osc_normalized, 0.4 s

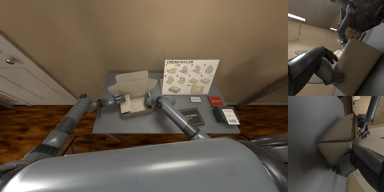R 515 -95 803, 64 1 -77, -1 100 0, 4, tips 14 34 123, 24 54 123, 6 56 123, -13 57 120. L 501 133 867, 42 -68 -60, 16 70 -69, 53, tips 16 -13 124, 27 -82 125, 6 -83 124, -16 -88 121. Base. Head -6 58. Camera 118 -6 1524, 53 -6 -85, -10 -99 0

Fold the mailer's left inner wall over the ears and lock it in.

[0.000, 0.000, 0.000, 0.000, 0.000, 0.000, 1.00, 0.000, 0.000, 0.000, 0.000, 0.000, 0.000, 0.000, 0.000, 0.000, 0.000, 0.000, 0.000, -0.005, -0.015, -0.063, 0.263, 0.010, 0.060, 0.02, -0.002, 0.064, 0.005, 0.001, -0.018, 0.000, 0.000, 0.017, 0.002, 0.005, 0.057, 0.000, 0.000, 0.000, 0.000, 0.000, 0.000]
